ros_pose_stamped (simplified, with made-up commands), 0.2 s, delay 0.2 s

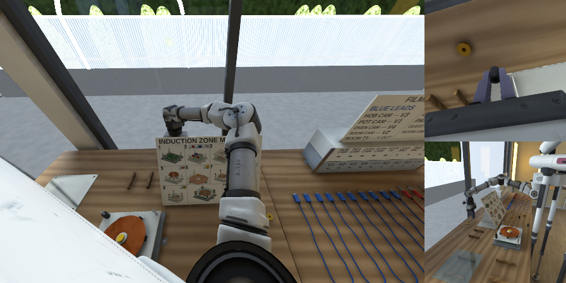R 628 419 70, -15 -9 -98, 47 -88 0, 16. Base. Camera 245 36 627, 66 32 -68, 44 -90 0
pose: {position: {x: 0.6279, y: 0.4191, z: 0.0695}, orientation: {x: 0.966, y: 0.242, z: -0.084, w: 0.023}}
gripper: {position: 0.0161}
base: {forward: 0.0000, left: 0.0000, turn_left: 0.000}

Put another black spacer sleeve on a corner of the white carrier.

pose: {position: {x: 0.6280, y: 0.4191, z: 0.1677}, orientation: {x: 0.966, y: 0.241, z: -0.087, w: 0.024}}
gripper: {position: 0.0000}
base: {forward: -0.0001, left: 0.0000, turn_left: 0.000}
